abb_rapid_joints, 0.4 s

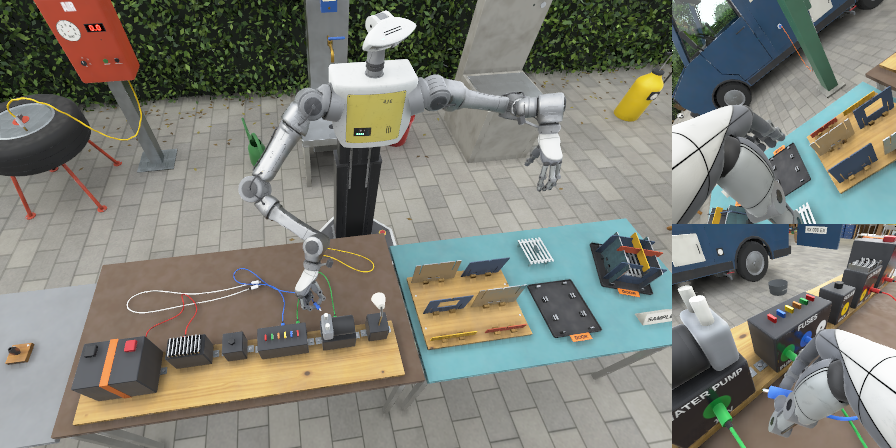R joints 25 45 -53 99 4 -69 136, 664 -293 890, 42 35 -84, 48 -87 -11, 0, tips 18 39 121, 19 62 123, 7 49 67, -12 47 60. L joints -9 73 37 134 76 -90 30, 441 510 1243, 0 0 -100, -100 0 0, 104, tips 9 10 133, 25 -112 135, 6 -113 135, -11 -113 131. Torso joints 865. Base. Camera 1230 -308 2114, -61 9 -79, 14 99 1
T_ROB_R: MoveAbsJ [24.9,45.3,-53.3,99.1,4.1,-69.0,136.1], vmax, fine, tool0;
T_ROB_R: g_MoveTo 0.0;
T_ROB_R: Set_thumb [17.9,39.3,121.3];
T_ROB_R: Set_index [19.0,61.7,122.9];
T_ROB_R: Set_middle [7.2,48.9,67.4];
T_ROB_R: Set_ring [-11.6,46.5,60.0];
T_ROB_L: MoveAbsJ [-9.4,72.5,36.6,134.3,75.5,-89.9,30.5], vmax, fine, tool0;
T_ROB_L: g_MoveTo 103.7;
T_ROB_L: Set_thumb [8.8,9.9,133.1];
T_ROB_L: Set_index [24.9,-112.5,134.8];
T_ROB_L: Set_middle [6.5,-112.6,135.3];
T_ROB_L: Set_ring [-11.4,-113.3,131.3];
Set_torso [865.1];
Set_base [0.0,0.0,0.0];

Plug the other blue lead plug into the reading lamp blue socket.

T_ROB_R: MoveAbsJ [29.8,27.7,-54.0,94.2,0.6,-90.2,147.4], vmax, fine, tool0;
T_ROB_R: Set_thumb [21.8,68.9,106.3];
T_ROB_R: Set_index [26.1,33.8,103.0];
T_ROB_R: Set_middle [7.2,49.4,67.0];
T_ROB_R: Set_ring [-11.6,46.5,60.3];
T_ROB_L: MoveAbsJ [-9.4,72.5,36.7,134.3,75.6,-89.9,30.4], vmax, fine, tool0;
